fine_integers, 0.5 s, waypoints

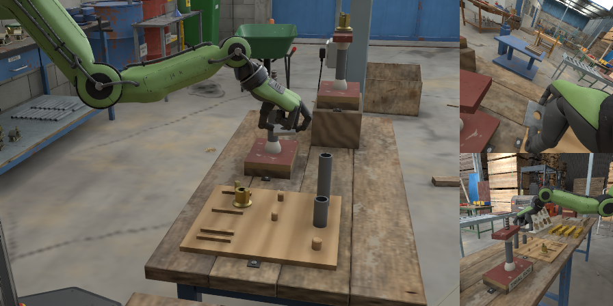R 639 -291 142, 10 13 -99, 83 -56 1, 30, tips 17 16 108, 16 77 108, 6 44 63, -10 43 56. Base. Camera 194 -1274 530, 28 88 -38, 95 -31 -1
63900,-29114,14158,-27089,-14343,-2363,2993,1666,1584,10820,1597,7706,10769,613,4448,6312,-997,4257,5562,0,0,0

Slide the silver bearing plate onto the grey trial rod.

67439,-15048,26722,-24801,-15480,-4378,1484,1713,2922,10529,1800,6360,10286,614,4474,6299,-995,4279,5538,-15,0,2
